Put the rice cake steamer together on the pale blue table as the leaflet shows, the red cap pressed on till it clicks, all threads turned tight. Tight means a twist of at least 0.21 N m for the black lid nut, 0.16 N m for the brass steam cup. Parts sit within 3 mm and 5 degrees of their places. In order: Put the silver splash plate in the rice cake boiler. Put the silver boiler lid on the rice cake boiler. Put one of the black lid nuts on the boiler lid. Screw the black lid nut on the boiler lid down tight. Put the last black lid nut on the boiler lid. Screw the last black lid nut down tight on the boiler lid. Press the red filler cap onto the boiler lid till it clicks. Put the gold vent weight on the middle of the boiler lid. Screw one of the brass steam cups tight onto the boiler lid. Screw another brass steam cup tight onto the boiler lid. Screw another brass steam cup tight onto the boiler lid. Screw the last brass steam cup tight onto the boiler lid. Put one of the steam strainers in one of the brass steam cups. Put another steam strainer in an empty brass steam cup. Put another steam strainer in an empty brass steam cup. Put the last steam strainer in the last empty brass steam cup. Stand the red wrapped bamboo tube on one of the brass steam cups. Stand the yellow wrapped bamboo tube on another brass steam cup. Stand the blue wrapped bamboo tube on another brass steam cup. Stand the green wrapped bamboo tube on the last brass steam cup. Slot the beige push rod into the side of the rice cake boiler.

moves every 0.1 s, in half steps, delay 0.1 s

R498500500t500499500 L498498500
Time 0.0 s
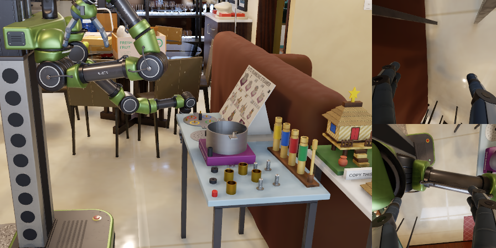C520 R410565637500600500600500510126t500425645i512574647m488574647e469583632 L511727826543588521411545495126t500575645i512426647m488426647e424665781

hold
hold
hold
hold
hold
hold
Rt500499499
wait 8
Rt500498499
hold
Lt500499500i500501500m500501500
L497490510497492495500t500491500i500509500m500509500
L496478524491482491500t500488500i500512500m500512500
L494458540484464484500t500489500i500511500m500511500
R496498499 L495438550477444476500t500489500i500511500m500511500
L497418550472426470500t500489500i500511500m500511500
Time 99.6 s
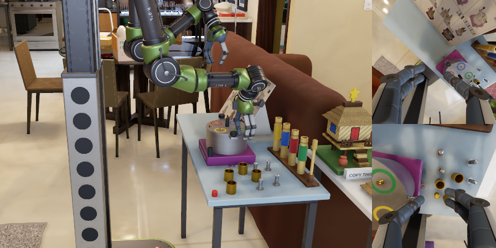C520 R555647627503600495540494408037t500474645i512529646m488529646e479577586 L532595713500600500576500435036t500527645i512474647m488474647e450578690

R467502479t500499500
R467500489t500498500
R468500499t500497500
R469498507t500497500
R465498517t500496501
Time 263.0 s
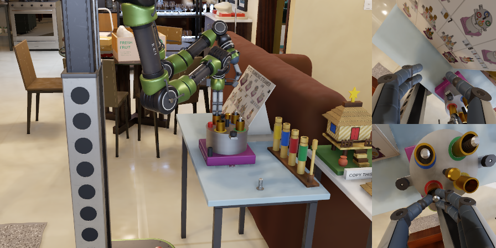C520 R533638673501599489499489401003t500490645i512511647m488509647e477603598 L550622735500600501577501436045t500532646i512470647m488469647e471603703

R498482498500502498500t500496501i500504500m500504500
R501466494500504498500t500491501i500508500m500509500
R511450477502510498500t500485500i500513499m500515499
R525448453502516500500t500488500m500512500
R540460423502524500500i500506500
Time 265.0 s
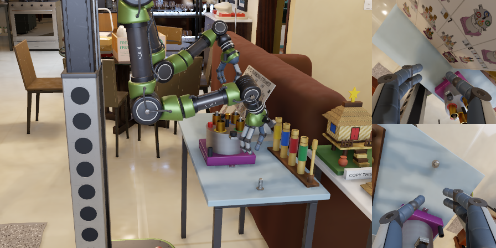C520 R562653604493600495425492434035t500473646i512525647m488526647e468606581 L550622735500600501577501436045t500532646i512470647m488469647e471603703

R530558436498512498500
R520546459
R509528479
hold
hold
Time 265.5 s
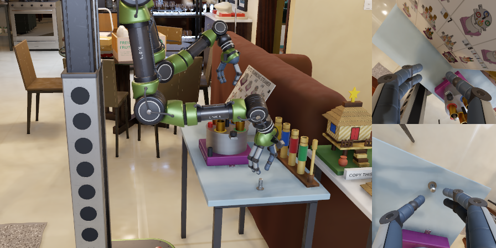C520 R568664591493600496419492442035t500473646i512525647m488526647e471606581 L550622735500600501577501436045t500532646i512470647m488469647e471603703

hold
hold
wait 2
R498508500t500505500i500495500m500494500
R498520502
R498534502t500505500i500495500m500494500
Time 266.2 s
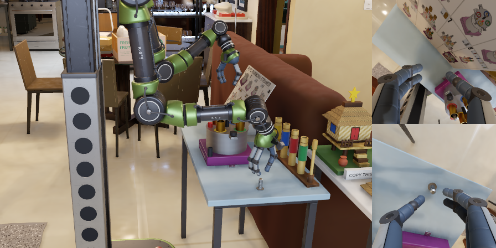C520 R568666591494600495419492442030t500476646i512523647m488523647e471606581 L550622735500600501577501436045t500532646i512470647m488469647e471603703

R500542500t500505500i500495500m500494500
R500540500t500505500i500495500m500494500
R498532500t500505500i500495500m500494500
R498520500t500505500i500495500m500494500
Rt500505500i500495500m500494500
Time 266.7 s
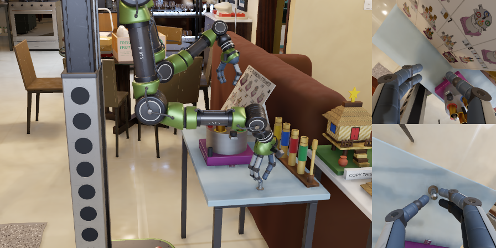C520 R568673591494600495419492442015t500483646i512516647m488514647e472606581 L550622735500600501577501436045t500532646i512470647m488469647e471603703

Rt500505500i500495500m500494500
Rt500505500i500495500m500494500
Rt500505500i500495500m500494500
Rt500502499i500499499m500498499
Rt500505497i500497498m500496497
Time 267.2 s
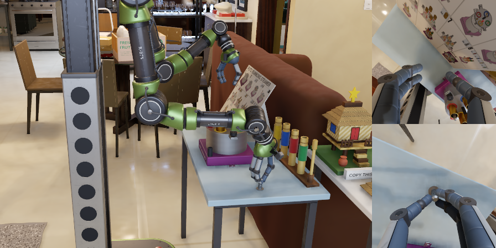C520 R568674591494600495419492442004t500488646i512511647m488508648e472606581 L550622735500600501577501436045t500532646i512470647m488469647e471603703

Rt500506497i500496498m500495497
hold
Ri500495498
hold
hold
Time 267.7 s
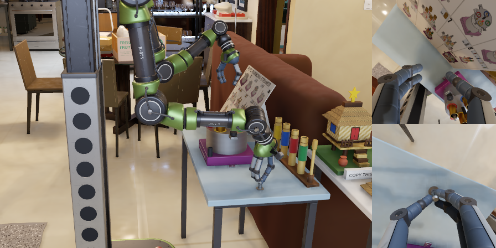C520 R568674591494600495419492442003t500489645i512511646m488507647e472606581 L550622735500600501577501436045t500532646i512470647m488469647e471603703

R498482500500498500500
R495462505500496500500
R487436518500488500500
R479418535500480500500
R467406556500472498500
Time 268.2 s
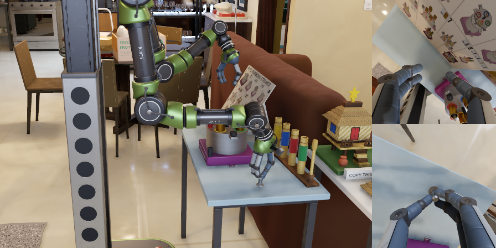C520 R568669592494600495421492440003t500489645i512511646m488507647e471606581 L550622735500600501577501436045t500532646i512470647m488469647e471603703

R457402570500466498500
R449406583500462500500
R446410589500462500500
R444416593500460500500
R443420597500458500500
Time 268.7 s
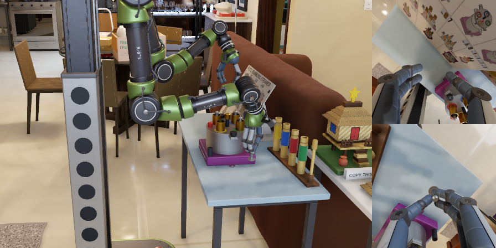C520 R559648608497600493439493421002t500489645i512511646m488507647e466606581 L549622735500600501577501436045t500532646i512470647m488469647e471603703

R441426600500458502500
R440430604500456502500
R438436606500456502500
R437440608500456502500
R437448610500456502500
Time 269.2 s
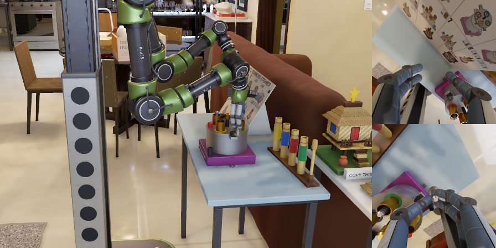C520 R548635628499600492463492407002t500489645i512511646m488507647e467606583 L550622735500600501577501436045t500532646i512470647m488469647e471603703

R439456608500456502500
R447474597500460502500
R457492583500466502500
R472514554500476502500
R483526530500484502500
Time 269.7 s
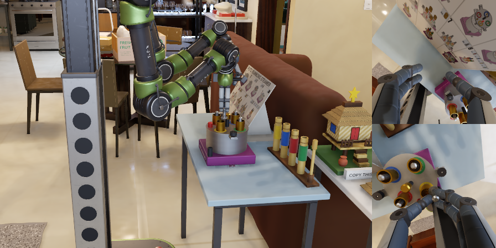C520 R537627649501600490492491401002t500489645i512511646m488507647e473605589 L550622735500600501577501436045t500532646i512470647m488469647e471603703

R492524511
R496514501502496500500
hold
R498500498
hold
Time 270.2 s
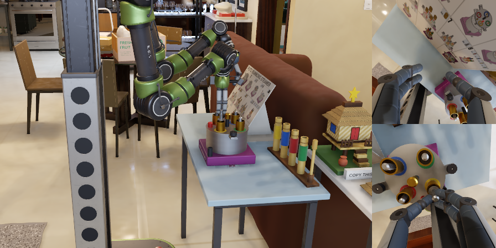C520 R535631653501600491499491400002t500489645i512511646m488507646e472605589 L550622735500600501577501436045t500532646i512470647m488469647e471603703

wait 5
R498500498502500502500
R498502498
R498506498
R498506498
R498508498
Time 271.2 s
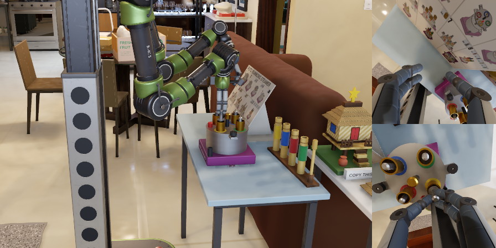C520 R535631653500600491499491400002t500489645i512511646m488507646e472605589 L550622735500600501577501436045t500532646i512470647m488469647e471603703

R498508498
R498510498
R498512498
R498514498
R498514498
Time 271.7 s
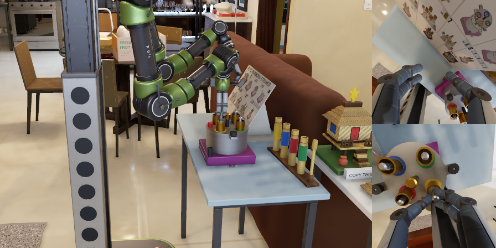C520 R535634653500600491499491400002t500489645i512511646m488507646e472605589 L550622735500600501577501436045t500532646i512470647m488469647e471603703

R498514498
R498514498
R498514500
R498514500i500494498m500497499
R498512500
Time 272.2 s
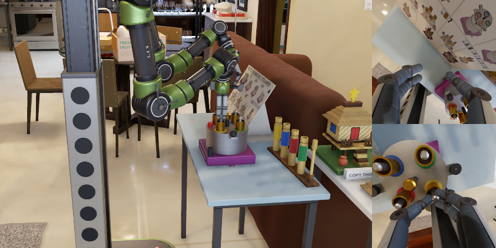C520 R535637653500600491499491400002t500489645i512511646m488507647e471605588 L550622735500600501577501436045t500532646i512470647m488469647e471603703

R498508498
hold
hold
hold
Rt500503499i500497499m500498499
Rt500501500i500499500m500499500
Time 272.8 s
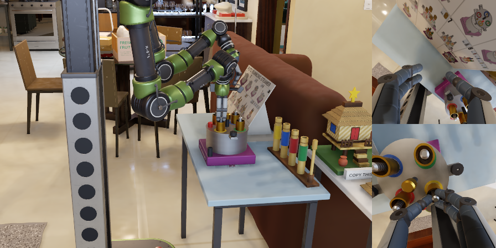C520 R535638653500600491499491400002t500489645i512511646m488507647e471606588 L550622735500600501577501436045t500532646i512470647m488469647e471603703

Rt500498500i500502500m500502500
R498496498t500497500i500503500m500503500
R498484500t500496500i500504500m500504500
R502468498500502500500t500492500i500508500m500511500
R516454498502506500500t500485500i500515500m500518500
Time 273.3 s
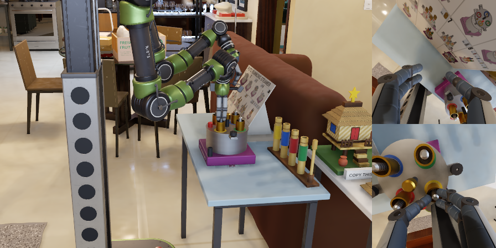C520 R536636653500600492499492400013t500484645i512516647m488513647e471605588 L550622735500600501577501436045t500532646i512470647m488469647e471603703

R537450493502510500500t500478500i500521500m500523500
R566458490502522498500t500481500i500518500m500520500
R591470485500532498500
R604484481500540498500
R608492480500542498500
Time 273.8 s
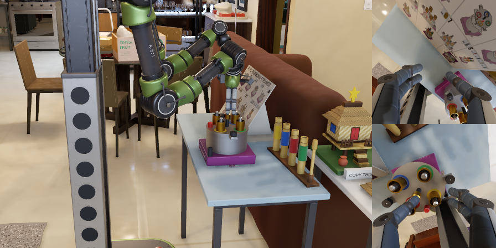C520 R549629651499600493483493402058t500461645i512537647m488537647e480604593 L550622735500600501577501436045t500532646i512470647m488469647e471603703

R604498477502544498500
R603502477503546496500
R601504475503546496500
R603504475501546496500
R609506474500546498500
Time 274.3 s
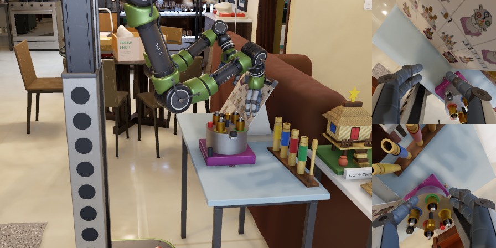C520 R572629646498600494452494413060t500461645i512538647m488538647e492600596 L550622735500600501577501436045t500532646i512470647m488469647e470603703

R613510472500544498500
R620512471502542498500
R622514470502536498500
R616516471502528498500
R603520475502520498500
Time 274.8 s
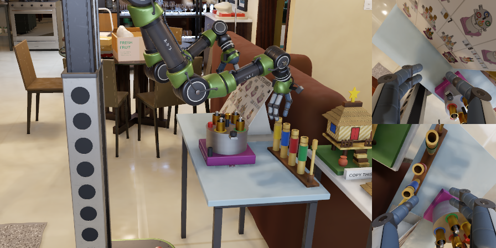C520 R596632641496600496429494430060t500461645i512538647m488538647e507593599 L550622735500600501577501436045t500532646i512470647m488469647e470603703

R576524481500512498500
R548524487500506498500
R523518493
hold
hold
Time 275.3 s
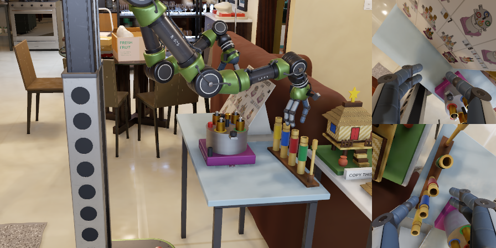C520 R607636638496600496425495434060t500461645i512538647m488538647e515588599 L550622735500600501577501436045t500532646i512470647m488469647e470603703

hold
hold
R500514500t500505500i500495500m500495500
R500528500
R500548500t500505500i500495500m500495500
R498560500t500505500i500495500m500495500
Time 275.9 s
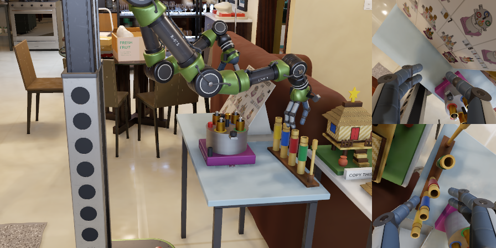C520 R608639638496600496425495434052t500465645i512534647m488534647e515588599 L550622735500600501577501436045t500532646i512470647m488469647e470603703

R498568500t500505500i500495500m500495500
R498568498t500505500i500495500m500495500
R498560498t500505500i500495500m500494500
R496546497t500505500i500494500m500494500
R496528497t500505500i500494500m500494500
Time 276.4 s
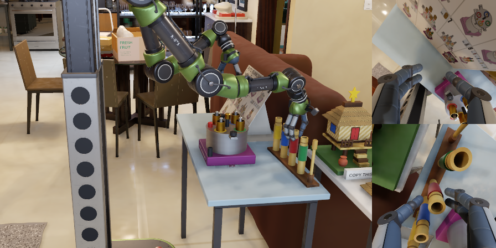C520 R608652638496600496425495434039t500471645i512528647m488528647e515587600 L550622735500600501577501436045t500532646i512470647m488469647e470603703

Rt500505500i500494500m500494500
Rt500505500i500494500m500494500
Rt500505500i500494500m500494500
Rt500500499i500498500m500499500
Rt500507498i500495498m500494498
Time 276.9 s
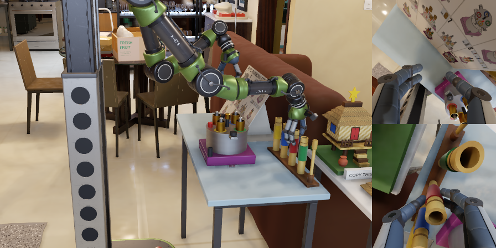C520 R607656638496600496425495434027t500476646i512520647m488521647e515587600 L549622735500600501577501436045t500532646i512470647m488469647e470603703

Rt500513495i500491496m500490496
Rt500519493i500487495m500486495
hold
Rt500517494
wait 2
R500480500
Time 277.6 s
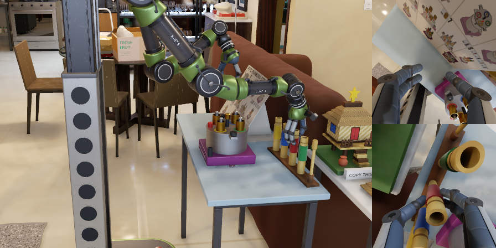C520 R607656638496600496425495434024t500479645i512519646m488520647e515587600 L550622735500600501577501436045t500532646i512470647m488469647e470603703

R500460500
R498434500
R491416503
R472408514
R450406527500498502500
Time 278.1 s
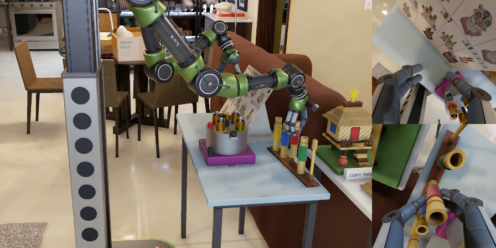C520 R607643639497600497425495434024t500479645i512519646m488520647e514589600 L550622735500600501577501436045t500532646i512470647m488469647e470603703

R425410539500496502500
R412414546499490504500
R401422552501482506500
R397428553501474510500
R395432555500468514500
